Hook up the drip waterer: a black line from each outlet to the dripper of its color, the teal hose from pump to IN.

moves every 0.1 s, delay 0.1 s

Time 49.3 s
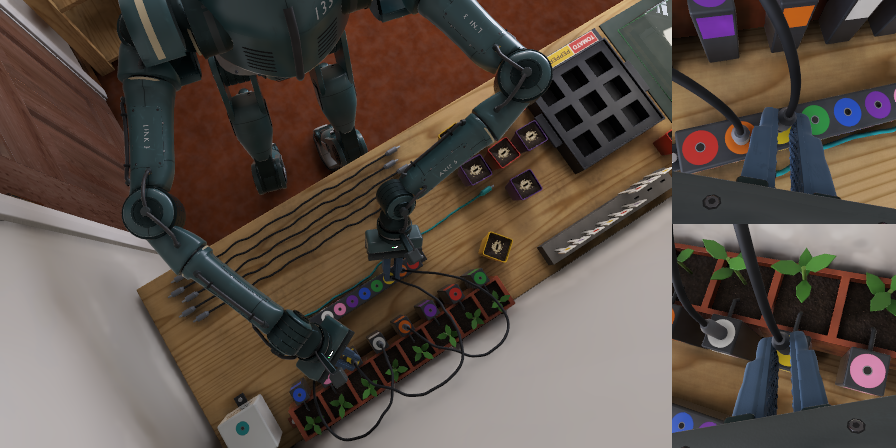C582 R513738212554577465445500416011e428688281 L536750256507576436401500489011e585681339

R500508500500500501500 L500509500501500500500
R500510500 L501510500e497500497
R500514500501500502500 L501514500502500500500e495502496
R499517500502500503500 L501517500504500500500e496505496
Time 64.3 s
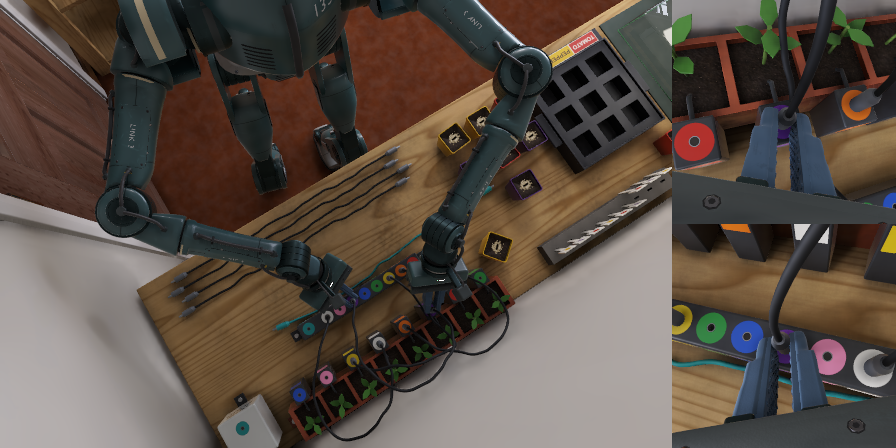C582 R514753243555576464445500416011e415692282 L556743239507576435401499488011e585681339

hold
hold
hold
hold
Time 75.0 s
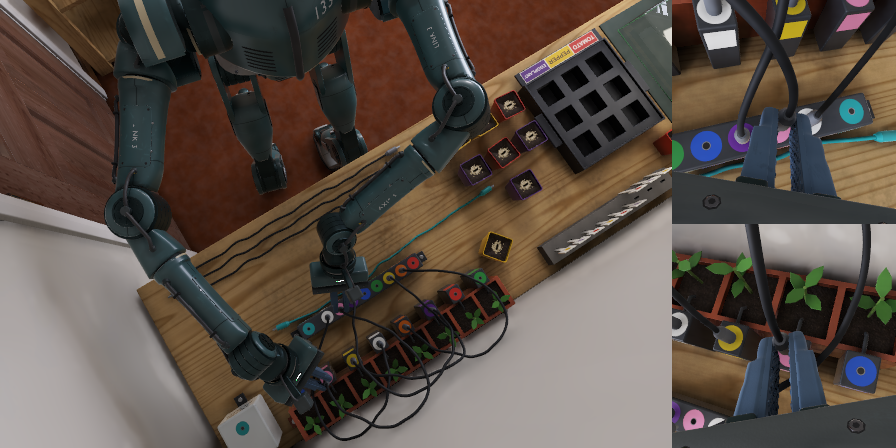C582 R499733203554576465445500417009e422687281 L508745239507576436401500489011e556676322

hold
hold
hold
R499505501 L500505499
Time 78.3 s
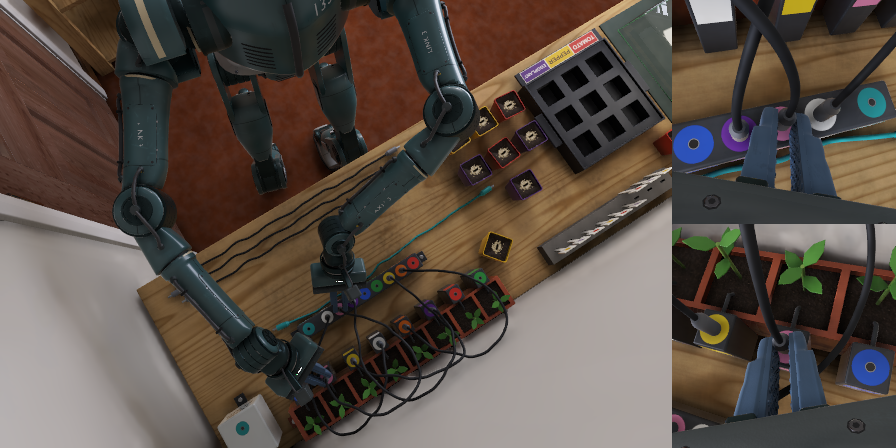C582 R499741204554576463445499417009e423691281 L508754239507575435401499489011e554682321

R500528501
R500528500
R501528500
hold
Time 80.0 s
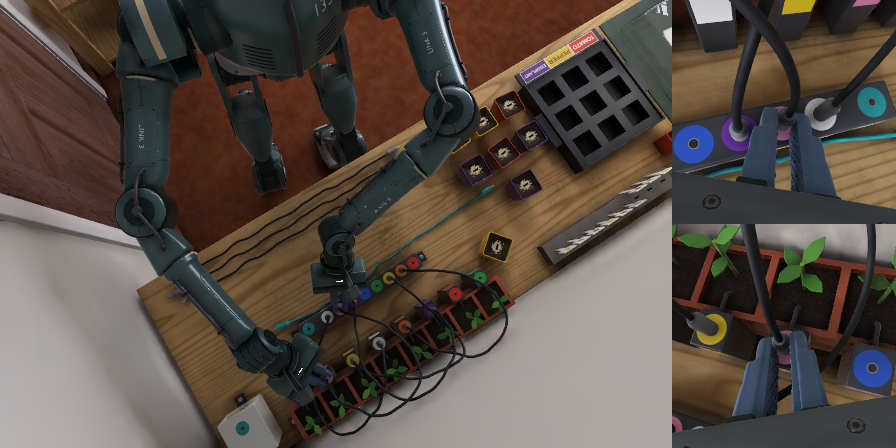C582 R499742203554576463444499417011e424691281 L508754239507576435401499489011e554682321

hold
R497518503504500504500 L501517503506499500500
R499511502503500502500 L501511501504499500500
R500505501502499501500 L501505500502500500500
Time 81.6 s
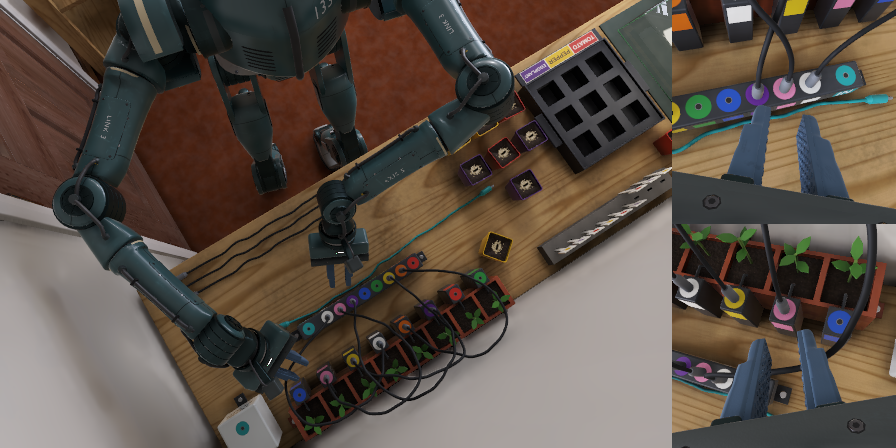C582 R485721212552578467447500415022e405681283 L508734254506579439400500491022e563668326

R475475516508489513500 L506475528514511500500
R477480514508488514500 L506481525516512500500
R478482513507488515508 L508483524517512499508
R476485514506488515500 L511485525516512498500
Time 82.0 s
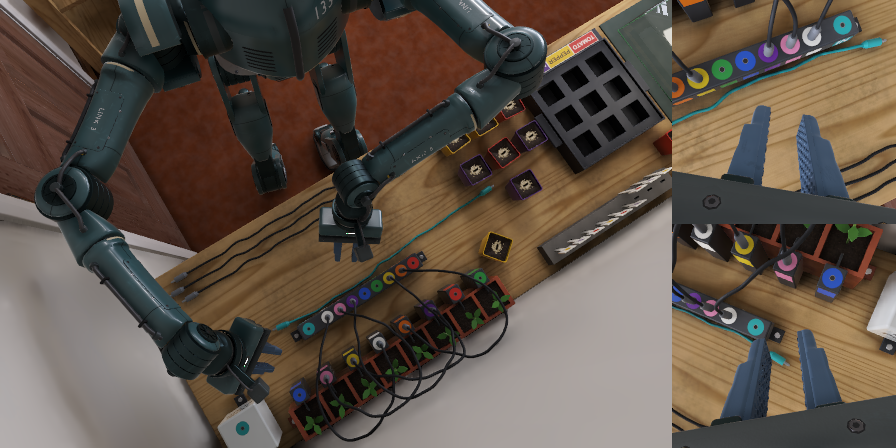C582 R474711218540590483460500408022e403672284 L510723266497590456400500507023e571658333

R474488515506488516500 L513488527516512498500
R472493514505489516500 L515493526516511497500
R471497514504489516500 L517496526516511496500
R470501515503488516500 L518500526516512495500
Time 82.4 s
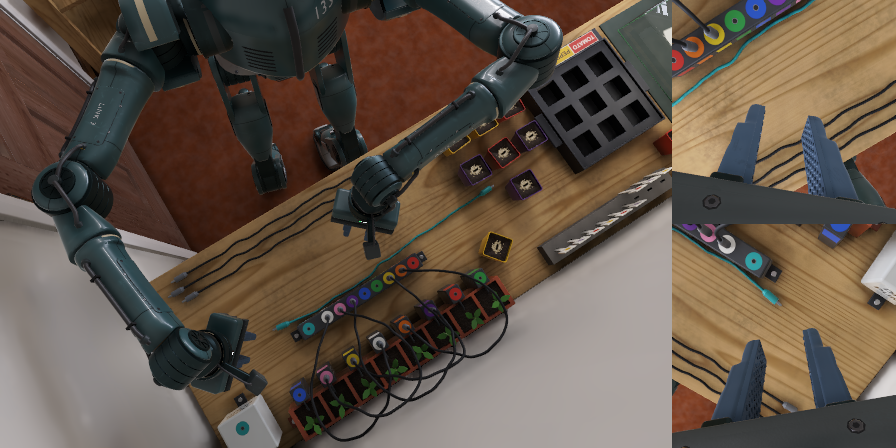C582 R463706225520598495477500403030e406667284 L516718277495598480403500523030e576657337

R471504515503488516500e494492503 L518502526515512495500e503499503
R472508514503489516500e493494504 L519504526515511494500
R473511513502489516500e492496504 L519505525514511493500
R473515513501488516500e490501503 L518508525514512493500
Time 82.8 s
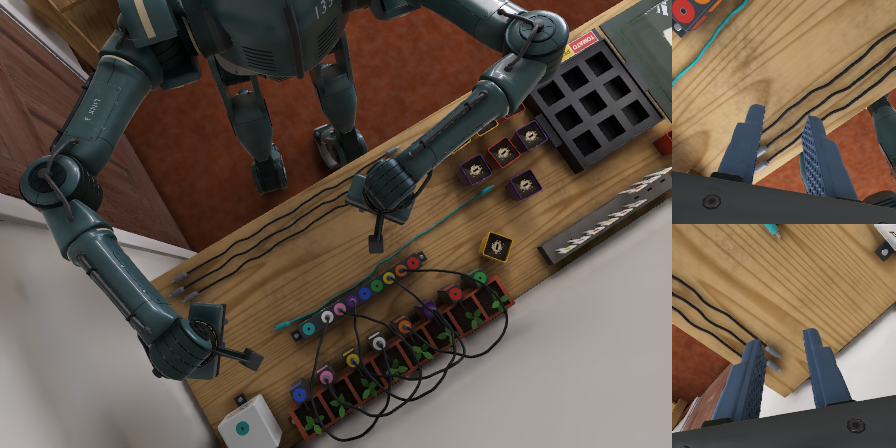C582 R450708231497600500494500400030e403664286 L524719289501600502408500540030e578657339

R474516513500489516500e489502503 L518509525514511492500
R476519512499489516500e490502503 L518511525514511491500
R477521511498488516500 L517513524514512491500
R479523511498488516500 L516514523513512491500
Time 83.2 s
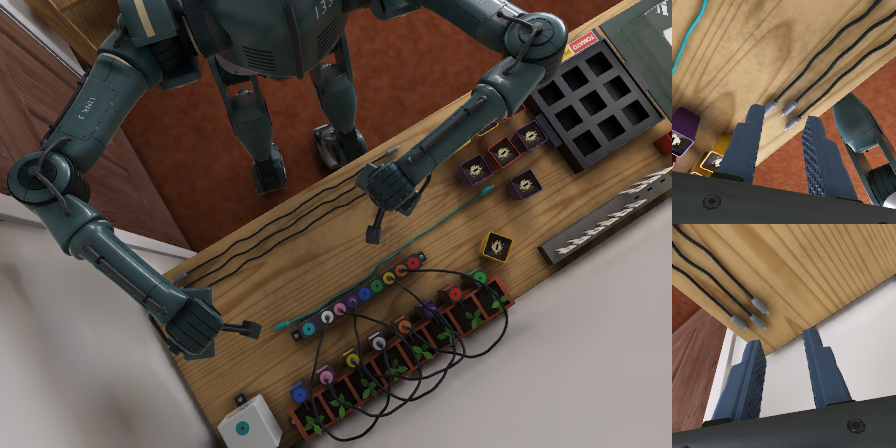C582 R440716236474597497511500401030e398664287 L532723299514597522416500555030e579658339

R480524510498489516500 L516515523513511490500
R481524509497489516500 L516517522512511489500
R481526509496489516500 L515519521512512489500
R482527509495489515500 L514520520511512489500e489504491
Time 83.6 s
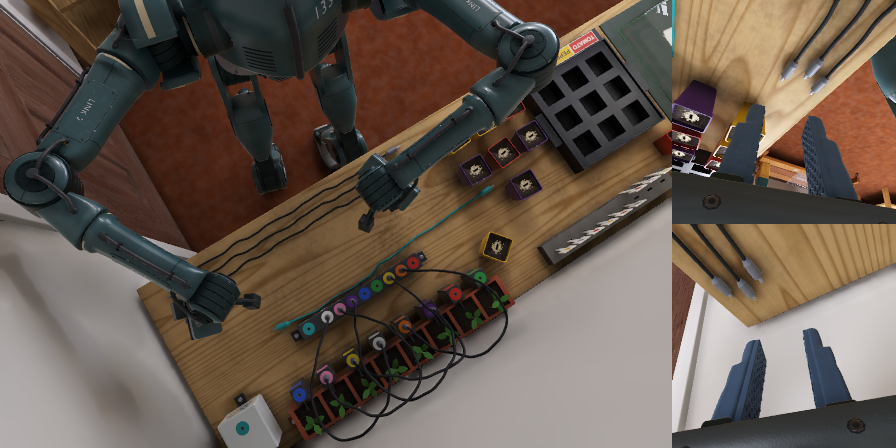C582 R431726240453588487528500404030e395667288 L538729309533588535427500568030e577661336

R484528508495488515500 L513522520511512488500e482497489
R486528507494488514500 L512523518510511488500e482501488
R487529507493489514500 L511525516509511488500e484511487
R488533506494491512500 L510530514508510489500e484519486
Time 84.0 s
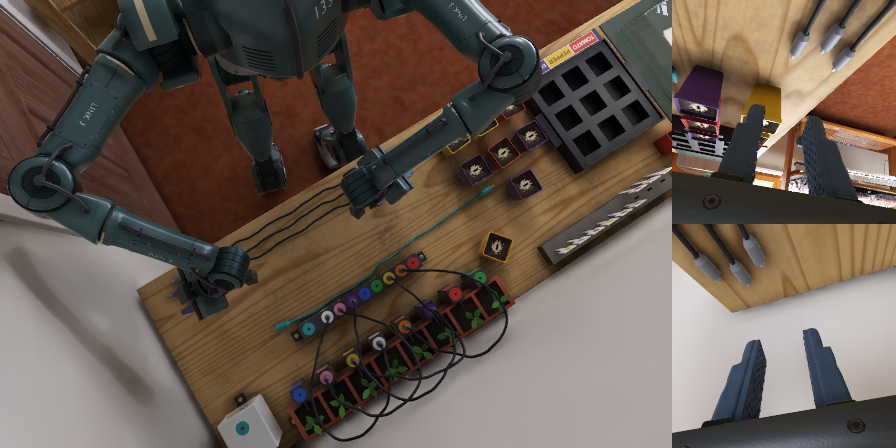C582 R424738244440574470544500410030e393670288 L544738317554574541440500580030e571662332

R491534505495493509500 L508533511506508491500e485522487
R494530503497495505500 L505529506503504495500
R498522501499498502500 L502521503501501498500
R499512501 L500512501
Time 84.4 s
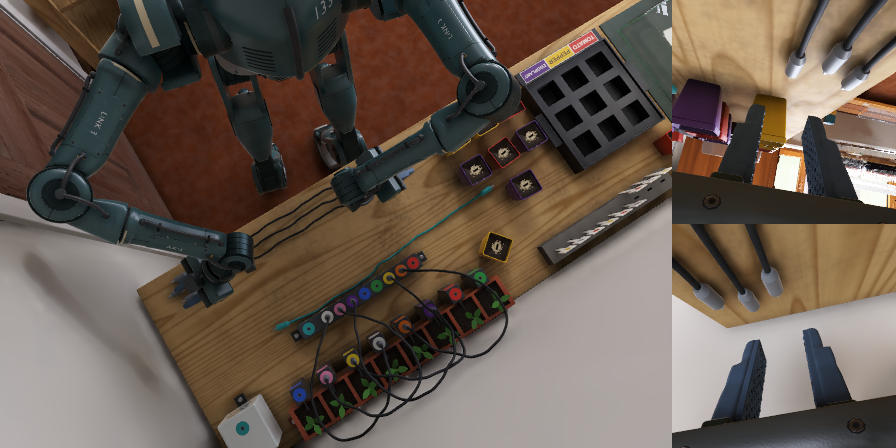C582 R421751246435564460552500415030e395676286 L547751321565564540448500585030e566670327

hold
R500500500 L500500500
hold
R501501500500500500489 L501501500500500500489
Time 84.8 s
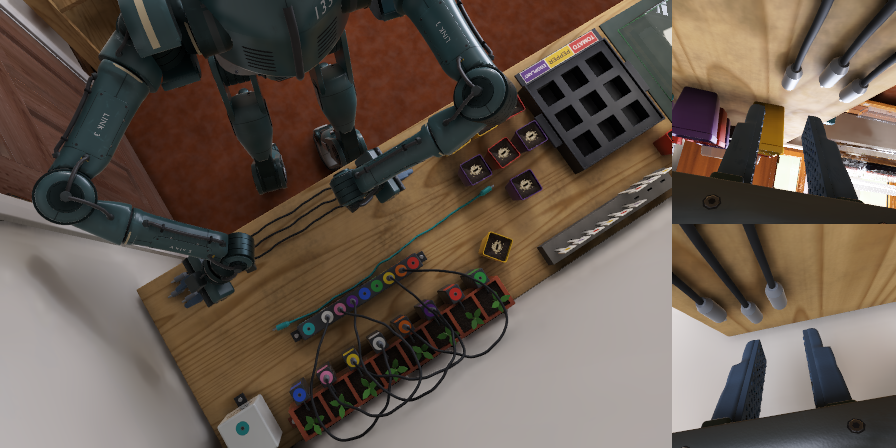C582 R421753246434564460552500415030e396678286 L547753321565564540448500585030e565672326

R501507500 L502507500499501500500
R502513499 L503514501
R502516499 L503517502
R502517499e507507497 L502516501
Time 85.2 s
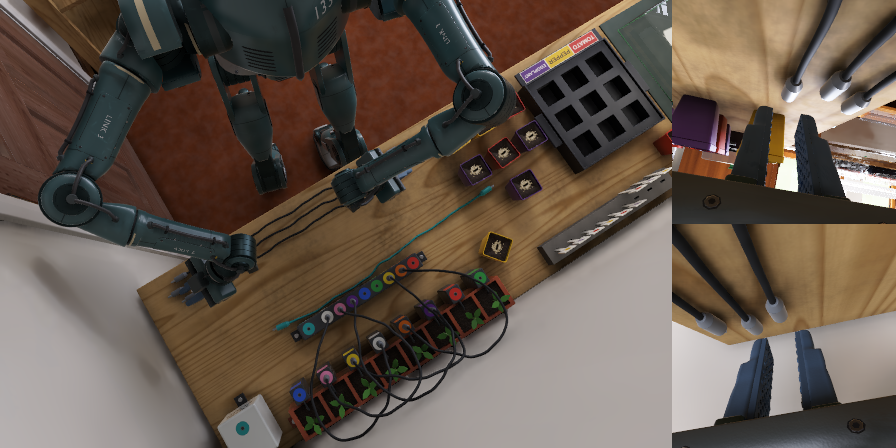C582 R421757246434564460552500415019e397680285 L548757322566564539448500586019e565674326

R501513500e505504498 L500513500
R500510500e504504498 L500510500
R500507500 L500506500
R500504500 L500504500
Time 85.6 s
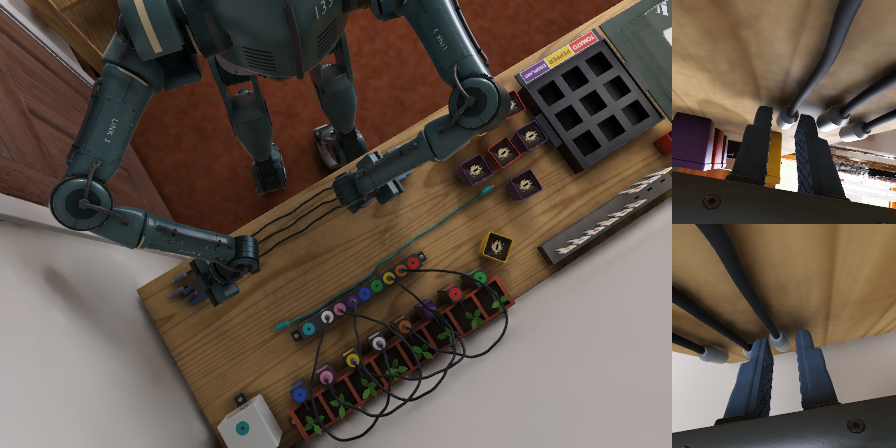C582 R422762245434564460552500415019e400682285 L548762322566564539448500586019e564678325

hold
hold
R500501500500500500481 L500502500500500501481
hold
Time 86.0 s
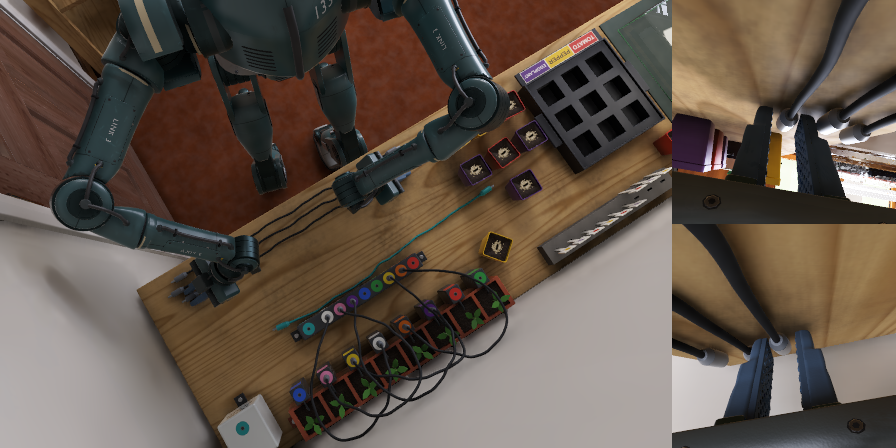C582 R422762245434564460552500415019e400683284 L548762322566564539448500586018e564678325

hold
hold
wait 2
R504489501502500497500 L499490498498499503500
R510475503503502494500 L497478495496498506500
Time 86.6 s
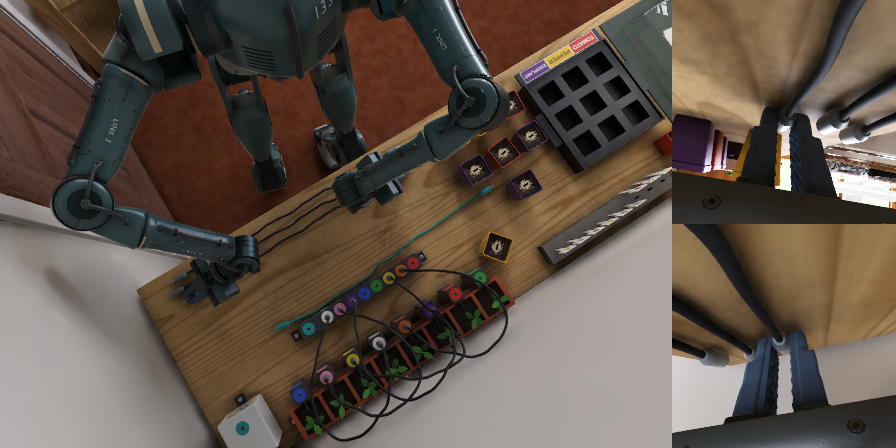C582 R422762246434564460552500415011e400683284 L548762322566564539448500586011e564678325

R518463504505505490500 L498470492494496510500e519473513
R525459505508506487500 L499468490492494512500e524472518
R530461505508506485500 L500469487491494513500e527475522
R533465505508507484500 L501471486491494513500e526479523
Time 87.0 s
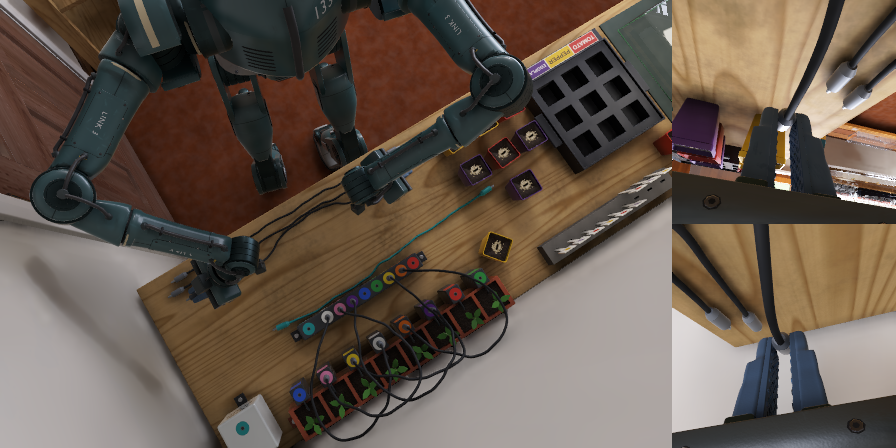C582 R429748247442575469547500412011e396675286 L547751319554576536444501583011e572668331

R535468505508507484500 L503472485490494513500e524481524
R537470505507507484500 L504473484490493513500
R538471504507507483500 L506473482490493513500
R538473504506507483500 L507474482490494512500
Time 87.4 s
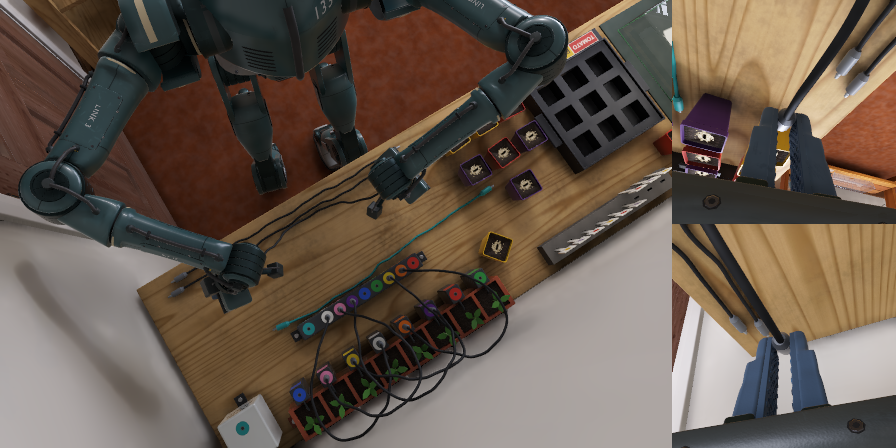C582 R444734249459590483538500408011e398670286 L548739312535589528436500577011e583660341

R539475504506507483500e510492498 L507476481489494512500
R540476505505507483500e511492498 L507476481488494512500
R540477504505507483500e508495499 L508478481488493511500
R539478504504506482500e508498498 L508479480488493511500
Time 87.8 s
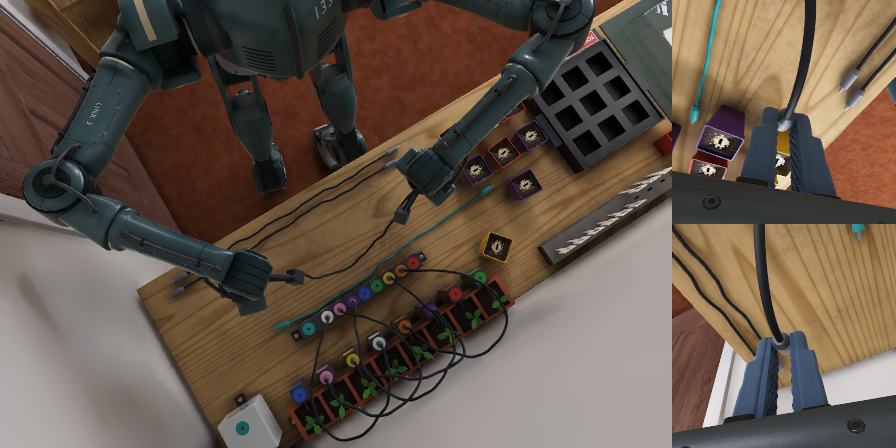C582 R461723251482598495528500404011e402667285 L551728304515598515429500570011e591658352

R540479504504507482500e508499498 L509479479488494511500
R541480505504507482500e508500498 L510479479487494511500
R541482506503507482500e507501498 L509480480487494510500
R541483506502507482500 L509481480487494510500
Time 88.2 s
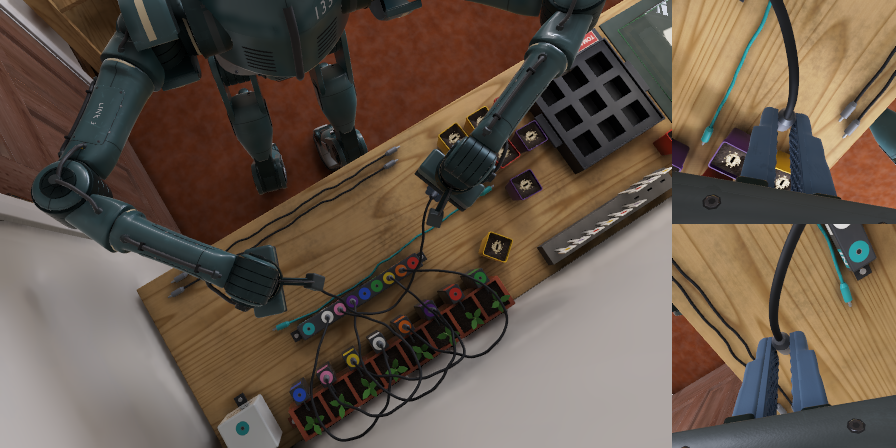C582 R478713253508600502518500402011e406666284 L555719296499600498423500563011e597658360

R541484506502506482500 L509481479487493510500
R542485506502506482500 L509482479487493510500
R542487506501507482500 L509483478486494509500
R543489507501507482500e506504498 L509484478486494509500
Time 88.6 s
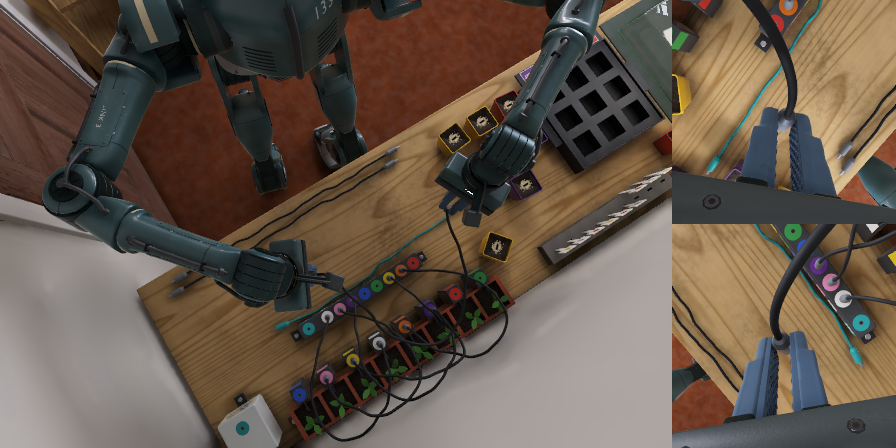C582 R495706256534594503508500400011e409668283 L559711287485596478417500555011e601661366

R546491508500508482500 L509485478486493508500
R550494509499509484500 L510486476486493508500
R552500510499511489500 L510488472486492507500e502503504
R553505510499512493500 L510490467487490506500
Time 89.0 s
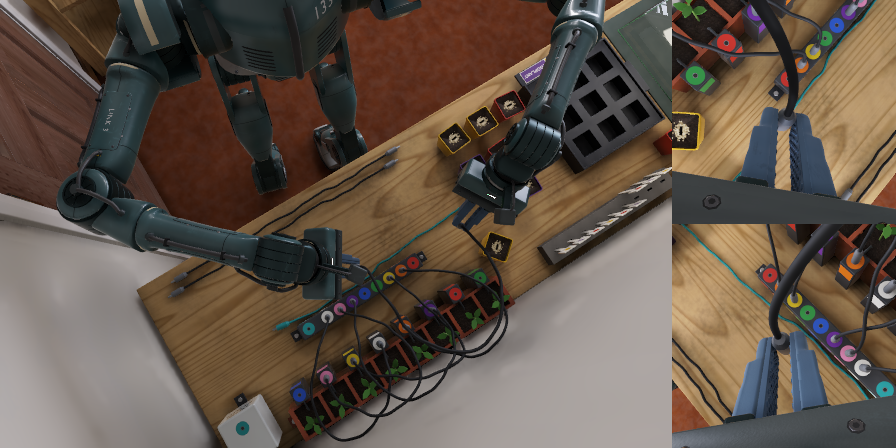C582 R515702259556583498496500400011e414670282 L563704277477587457412500547011e603664370

R550516509499512495500e535497499 L510496460490487504500
R545527507499511496500 L510506456493485503500
R537538505499511497500 L508522460495485502500
R529546503499510498500 L507535467497486501500
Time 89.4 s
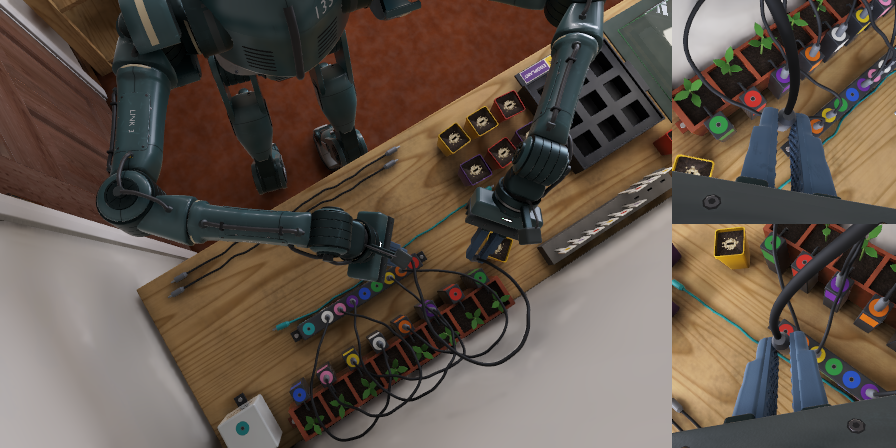C582 R537708263562578487479500402011e429670282 L567703261481578441405500530011e601664365

R521550502499509499500 L505544476499487500500e491510480
R515552501500509500500 L504547483500489500500e492511482
R510548500500508500500 L503545489500492500500e494513486
R507543500500505500500 L503540493500494500500e495514488
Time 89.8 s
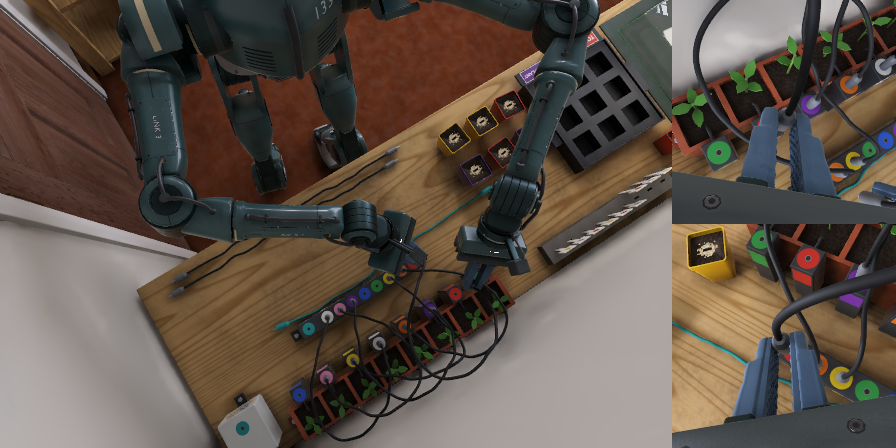C582 R547729264561576478466500406011e440678282 L570720249492576436401500512011e597668356

R504533499500503500500 L501530496500496500500e496511491
R502522499 L500521497e497507494
R500511500 L500511499
hold
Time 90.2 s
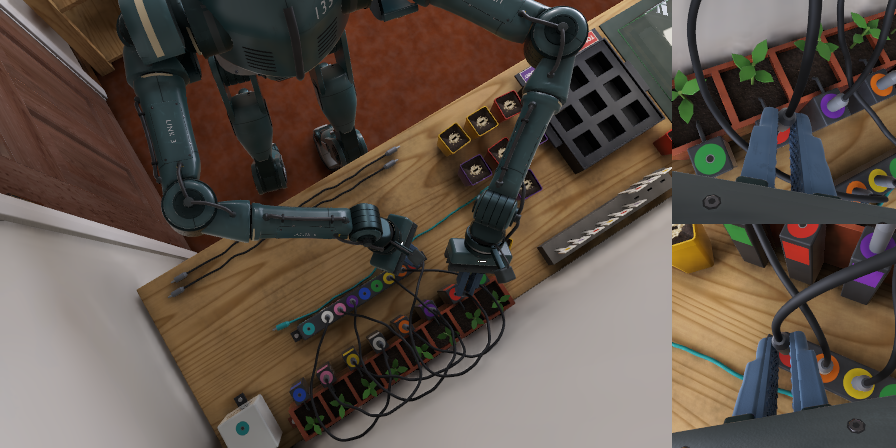C582 R549744264559576475461500408011e444686283 L571734247496576436400500506011e596673352

R500500500
hold
R500501500 L500501500
R500505499 L500506500
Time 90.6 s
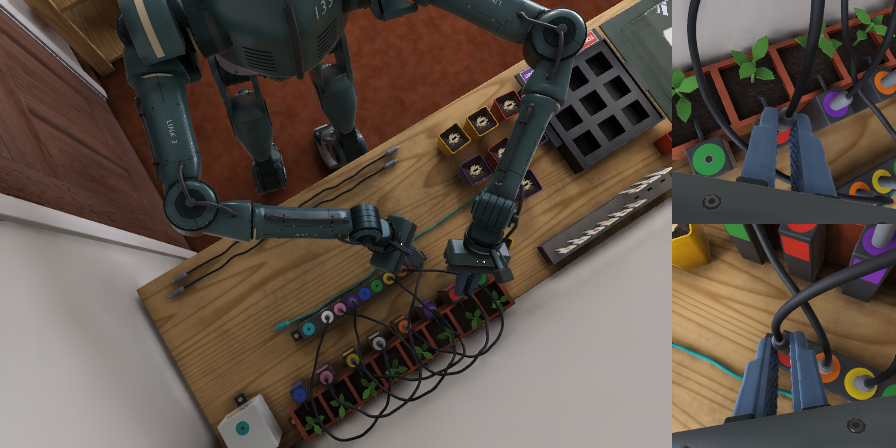C582 R549745264559576475461500408011e444686283 L571734247496576436400500506011e596673352

R500510499 L500511500
R500511499 L500512500
R500509499 L500510500
R499508500 L500508500
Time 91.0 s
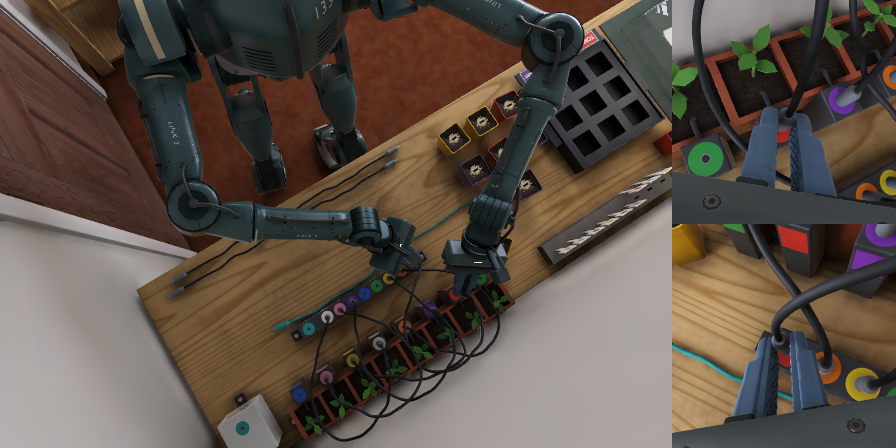C582 R549748264559576475461500408011e444688283 L571739247496576436400500506011e596675351

R500508500 L500508500
R500507500500500501500 L500508500
R500506500e502500501 L501507500501500500500
R500506500e502499500 L500506500
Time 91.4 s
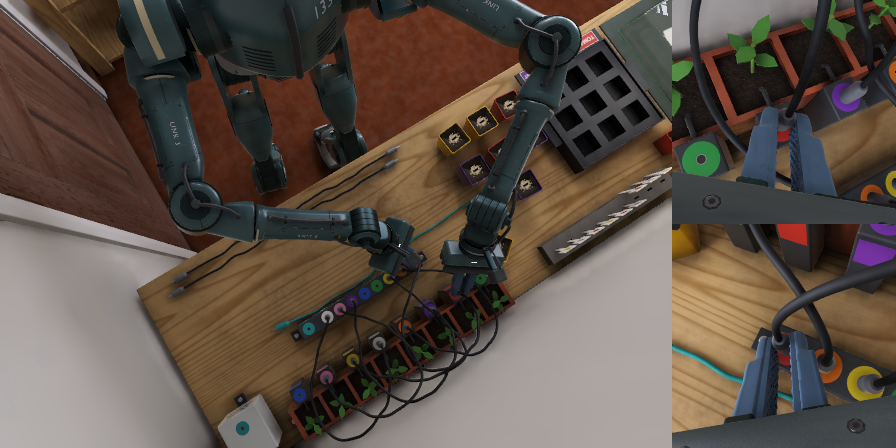C582 R549751264559577475461500408011e445690283 L570741247496576435400500506011e595677351

R500506500 L500506500
hold
hold
R500508500 L500507500
R500510500501500502500 L500510500502500500500
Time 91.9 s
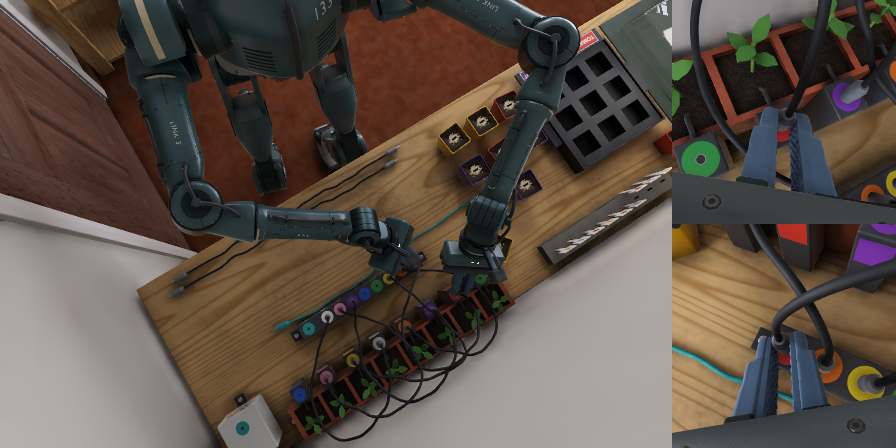C582 R549751264559576475461500408011e445689283 L570741247496576435400500506011e595678351

R500514500501500503500 L500514501503500500500
R499518500502500504500 L500517501504500500500
R499520500 L500520501
R499523500502500504500 L500523501505500500500
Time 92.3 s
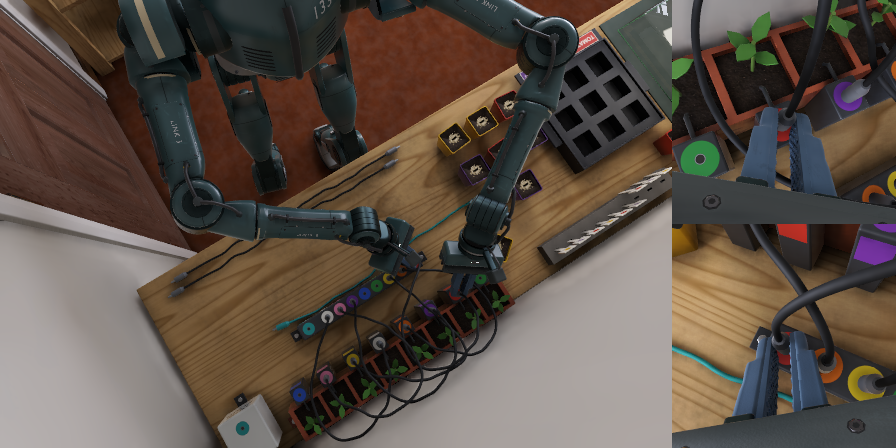C582 R549752264559577474461499408011e446690284 L570742247496576435400500506011e595678350

R498525500 L500525502
R498527500503500505500 L500527502506500500500
R497528500 L500527503
R497525501 L501524504
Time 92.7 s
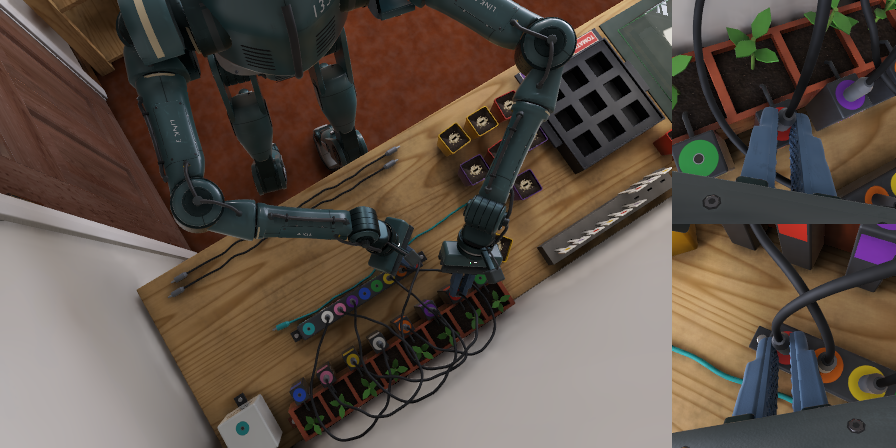C582 R549753264559576474461499408011e446691284 L570743247497576435400501506011e595679350

R496524501
R495524502 L501524505
R494524502 L501524506
hold
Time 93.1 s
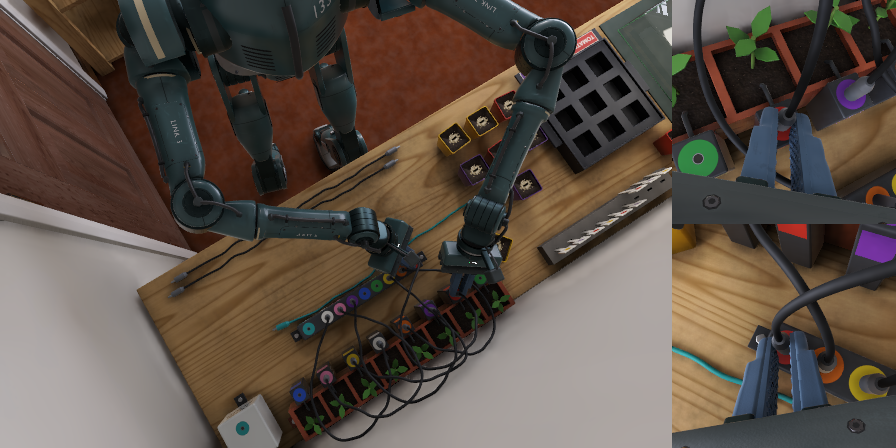C582 R549753264560576474461499408011e445691284 L570743247497576435400501506011e595679350

L501524507
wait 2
R496517501502501505500 L500518504505500501500
R498510500502501503500 L500511502503500501500
R499505500502500502500 L500506501502500501500
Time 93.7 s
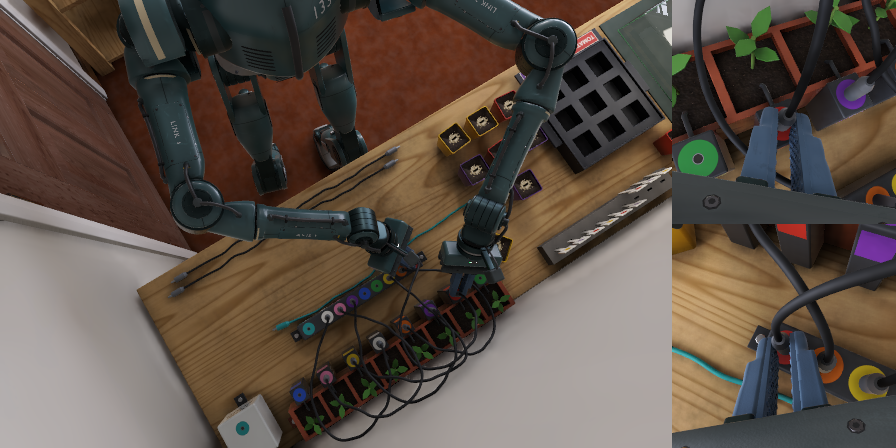C582 R549753264560576474461499408011e445691284 L570743247496576435400500506011e595679350

R500501500501500501511 L500502500501500500511
R500500500 L500501500
L500499500
hold
